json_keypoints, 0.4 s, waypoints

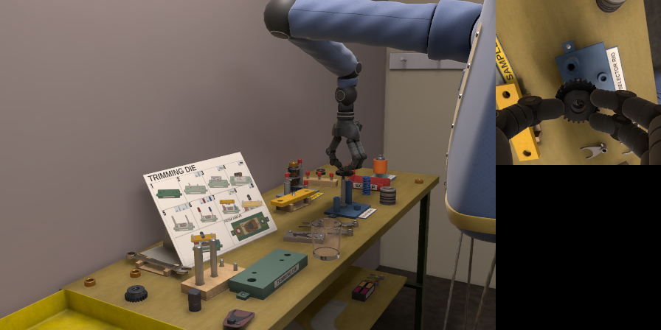R 542 -723 151, 0 0 -100, -86 51 0, 29, tips 0 -28 159, 15 23 161, -15 24 161. Base. Camera 147 1061 573, 39 -90 -22, -92 -39 -3
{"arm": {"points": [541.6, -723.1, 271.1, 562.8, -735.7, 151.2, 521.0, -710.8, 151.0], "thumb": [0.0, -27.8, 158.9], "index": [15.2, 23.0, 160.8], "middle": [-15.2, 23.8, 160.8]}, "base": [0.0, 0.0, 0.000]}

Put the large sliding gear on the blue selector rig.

{"arm": {"points": [543.7, -712.2, 261.0, 559.1, -721.7, 141.1, 529.3, -703.9, 140.9], "thumb": [0.0, -19.7, 154.5], "index": [15.2, 17.9, 158.2], "middle": [-15.2, 17.3, 158.4]}, "base": [0.0, 0.2, 0.000]}
